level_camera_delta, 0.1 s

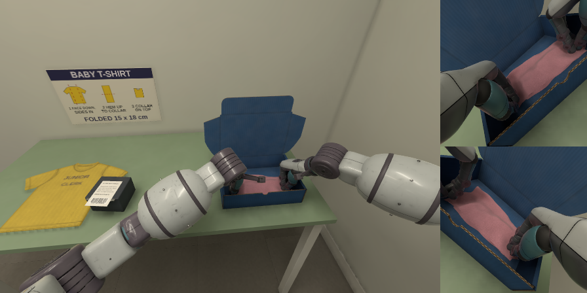R 268 577 542, 0 100 0, -30 0 95, 0, tips 18 55 153, 30 62 155, 5 62 155. L 57 575 518, 0 100 0, -14 0 -99, 0, tips 20 -50 151, 29 -66 154, 5 -69 153. Base. Head -5 35. Camera 1381, 0 57 82, 100 0 0

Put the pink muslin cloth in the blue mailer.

R500501501500500500500t506529487i498478490m502490495 L501492502500505500534t501520502i500483501m499484502 B500500500
